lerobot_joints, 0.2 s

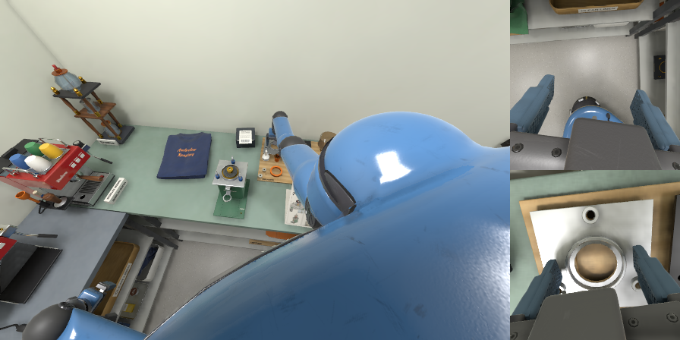R joints 37 51 27 -1 -67 4, 597 -604 844, 14 -11 -98, -65 -76 0, 88. L joints 30 -11 129 0 -98 0, 376 386 911, 29 18 -94, 50 -86 -1, 94. Torso joints 704. Base. Head -38 55. Camera 87 -44 1620, 45 -35 -82, -62 -79 0
{"right_j1.pos": 36.8, "right_j2.pos": 50.8, "right_j3.pos": 26.8, "right_j4.pos": -0.6, "right_j5.pos": -67.3, "right_j6.pos": 3.7, "right_grip.pos": 93, "left_j1.pos": 29.7, "left_j2.pos": -11.0, "left_j3.pos": 128.8, "left_j4.pos": -0.5, "left_j5.pos": -97.9, "left_j6.pos": 0.2, "left_grip.pos": 100, "t1.pos": 704.4, "forward.pos": 0.0, "left.pos": 0.0, "turn_left.pos": 0.0, "pan.pos": -38.0, "tilt.pos": 55.0}

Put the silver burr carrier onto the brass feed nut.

{"right_j1.pos": 36.8, "right_j2.pos": 52.0, "right_j3.pos": 23.7, "right_j4.pos": -0.6, "right_j5.pos": -65.4, "right_j6.pos": 3.8, "right_grip.pos": 93, "left_j1.pos": 29.8, "left_j2.pos": -11.0, "left_j3.pos": 128.8, "left_j4.pos": -0.5, "left_j5.pos": -97.9, "left_j6.pos": 0.1, "left_grip.pos": 100, "t1.pos": 704.4, "forward.pos": -0.1, "left.pos": 0.0, "turn_left.pos": 0.0, "pan.pos": -38.0, "tilt.pos": 55.0}
